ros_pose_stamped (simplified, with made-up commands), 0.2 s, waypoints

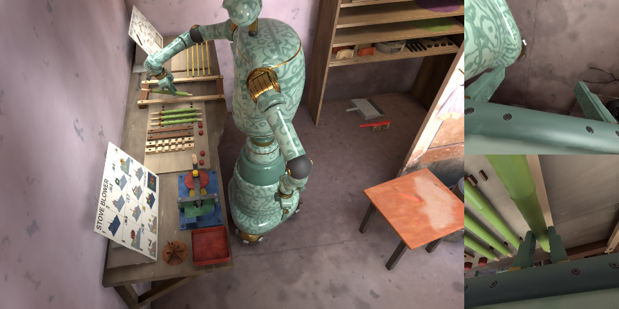R 434 -321 895, -39 -2 -92, -11 -99 7, 21. L -22 361 636, 6 -4 -100, 8 100 -4, 110. Base. Camera 290 1253 2020, -7 -68 -73, -99 14 -4
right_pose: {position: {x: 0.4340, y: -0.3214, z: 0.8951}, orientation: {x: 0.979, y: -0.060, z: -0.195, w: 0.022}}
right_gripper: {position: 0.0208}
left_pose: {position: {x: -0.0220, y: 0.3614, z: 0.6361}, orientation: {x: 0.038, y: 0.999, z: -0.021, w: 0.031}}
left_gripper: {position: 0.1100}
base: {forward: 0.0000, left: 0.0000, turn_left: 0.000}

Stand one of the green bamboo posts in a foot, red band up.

right_pose: {position: {x: 0.4640, y: -0.3535, z: 0.9123}, orientation: {x: 0.988, y: -0.088, z: -0.122, w: 0.041}}
right_gripper: {position: 0.0000}
left_pose: {position: {x: -0.0219, y: 0.3615, z: 0.6360}, orientation: {x: 0.038, y: 0.999, z: -0.021, w: 0.031}}
base: {forward: 0.0001, left: 0.0001, turn_left: 0.000}
